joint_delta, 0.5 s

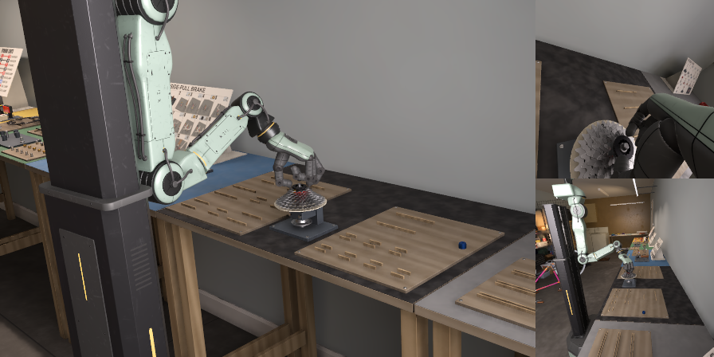R joints -2 -10 124 -30 -91 48, 461 -79 115, -1 0 -100, 60 -80 -1, 21, tips 22 28 129, 23 84 131, 8 52 89, -13 48 79. Torso joints 791. Base. Camera -893 -1220 691, 70 65 -29, 66 -75 -8

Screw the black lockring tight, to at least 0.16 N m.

R647457535766649067499t500500500i500500500m500500500r500500500 B500500500
